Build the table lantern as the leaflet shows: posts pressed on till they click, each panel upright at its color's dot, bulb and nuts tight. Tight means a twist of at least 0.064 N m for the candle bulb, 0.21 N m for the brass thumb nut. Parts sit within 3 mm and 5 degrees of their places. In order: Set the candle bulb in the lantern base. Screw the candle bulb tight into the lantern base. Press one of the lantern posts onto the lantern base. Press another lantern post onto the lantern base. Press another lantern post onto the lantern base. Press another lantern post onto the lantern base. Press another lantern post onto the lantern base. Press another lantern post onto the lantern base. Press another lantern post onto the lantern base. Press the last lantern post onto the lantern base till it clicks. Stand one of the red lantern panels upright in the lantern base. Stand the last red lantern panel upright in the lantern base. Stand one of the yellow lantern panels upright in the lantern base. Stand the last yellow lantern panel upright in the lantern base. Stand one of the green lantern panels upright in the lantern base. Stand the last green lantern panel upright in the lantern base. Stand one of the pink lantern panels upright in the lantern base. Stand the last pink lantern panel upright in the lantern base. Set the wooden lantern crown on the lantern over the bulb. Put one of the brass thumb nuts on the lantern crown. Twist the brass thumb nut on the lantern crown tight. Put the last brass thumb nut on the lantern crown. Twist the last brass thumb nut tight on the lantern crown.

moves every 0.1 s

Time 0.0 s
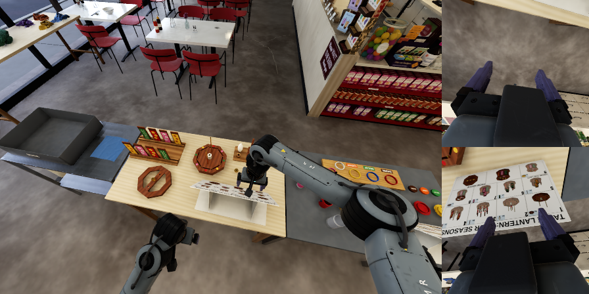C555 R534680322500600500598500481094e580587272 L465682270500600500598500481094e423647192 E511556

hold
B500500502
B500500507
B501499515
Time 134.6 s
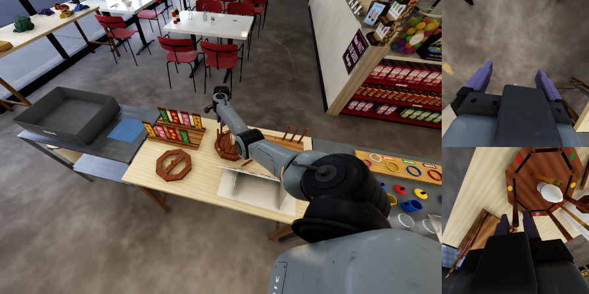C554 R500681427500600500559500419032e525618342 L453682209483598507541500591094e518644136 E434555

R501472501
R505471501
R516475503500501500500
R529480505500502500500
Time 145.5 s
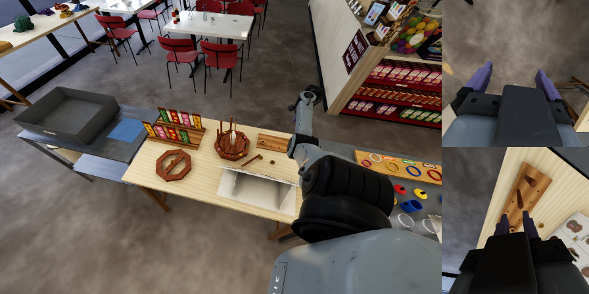C554 R612679421500600500537500407032e573622340 L453682209483598508541500591094e519644136 E434555

R520517493
R507524498
R500526500
R499522500
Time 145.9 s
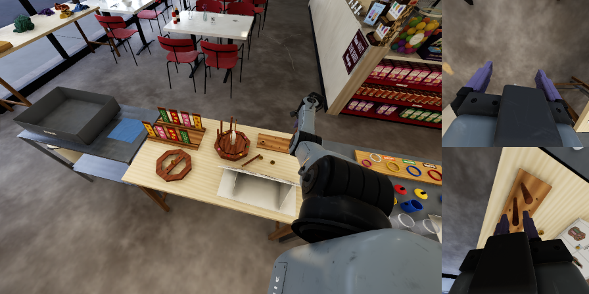C554 R615689419499600500536500407032e575620341 L453682209483598508541500591094e519644136 E434555

R500513500500500499500
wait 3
R500500500500500500468
hold
hold
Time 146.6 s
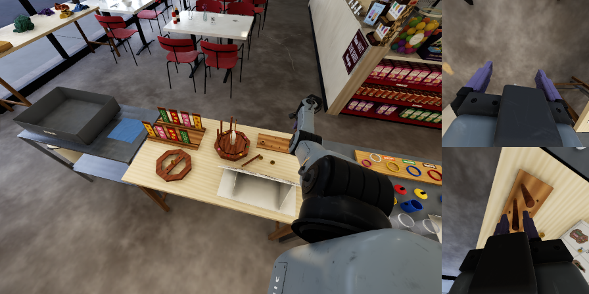C554 R616691419500600500536500407032e575619341 L453682209483598507541500591094e518644136 E434555

hold
hold
hold
hold
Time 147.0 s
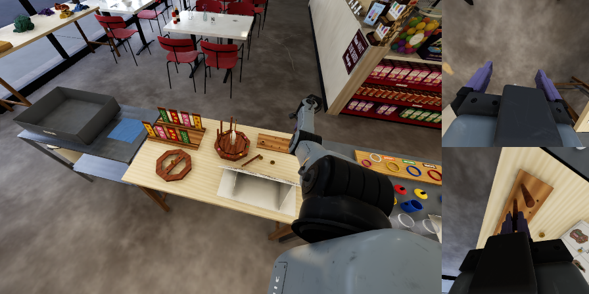C554 R616691419500600500536500407012e575619341 L453682209483598507541500591094e518644136 E434555

hold
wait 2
R500491500
R499483501
R491485504
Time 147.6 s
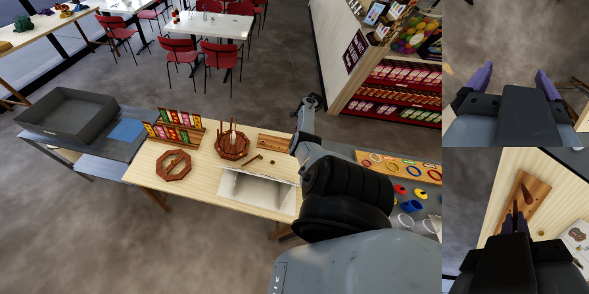C554 R615687419500600500536500407012e575620340 L453682209483598507541500591094e518644136 E434555

R479491507
R465493510
R456492513
R451491514
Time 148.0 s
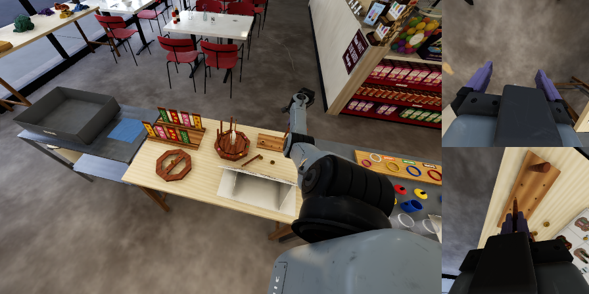C554 R601683424500600500536500407012e569622341 L453682209483598507541500591094e518644136 E434555

R450491513
R449492511
R448494508
R448494505
